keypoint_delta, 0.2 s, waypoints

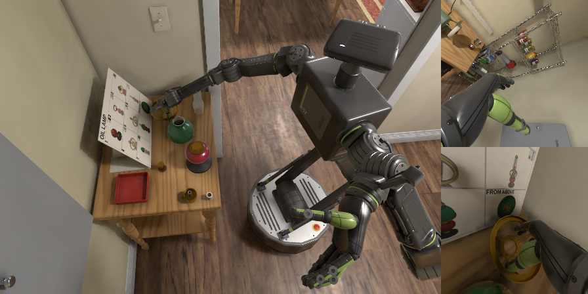R -305 1171 977, 0 100 0, -60 0 80, 94, tips 15 -5 125, 24 106 124, 6 102 127, -10 40 66, -21 39 60. L 137 516 130, -98 -3 -20, -18 -38 91, 96, tips 15 12 123, 21 -106 124, 4 -106 125, -13 -107 122, -28 -104 102. Base. Camera 1195, -1 84 55, 100 2 0

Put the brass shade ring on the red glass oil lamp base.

R500497500503500496497500504t505473489i500500500m498531487r500500500l500500500 L500500501499500499499500499 B500500500
